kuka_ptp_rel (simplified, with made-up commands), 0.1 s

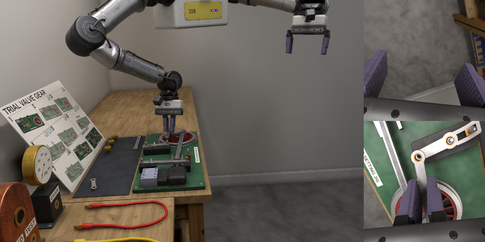R joints 41 62 -107 125 14 -75 -45, 252 -326 82, 23 -24 -94, -72 -69 0, 11. L joints 71 15 -72 82 -107 91 -7, 573 6 344, 2 -15 -99, -94 -35 3, 94. Torso joints 745. Base. Camera 1132 -890 450, -78 55 -31, 59 80 -6

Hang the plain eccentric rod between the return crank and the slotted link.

R: PTP_REL {A1 -0.26, A2 -0.31, A3 -0.02, A4 -0.56, A5 -0.20, A6 0.28, A7 0.13}
R: GRIP(0.0)
